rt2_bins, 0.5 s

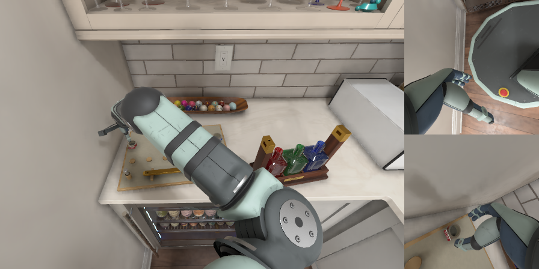R 691 -298 1008, 0 1 -100, 92 -38 0, 55, tips 13 5 105, 20 73 106, 5 74 106, -9 34 55. L 27 189 481, -61 0 -79, -79 0 61, 81, tips 13 10 103, 18 -89 104, 3 -89 105, -11 -90 102. Base. Head -52 45. Camera 104 -64 1562, 43 -55 -71, -79 -61 0

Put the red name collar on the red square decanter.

0 129 124 99 128 128 130 79 128 128 128 128 128 128 128 128 128 128 128 128 128 128 128 128 128 128 0 128 128 128 128 128 128 128 128 128 128 128 128 128 128 128 128 128
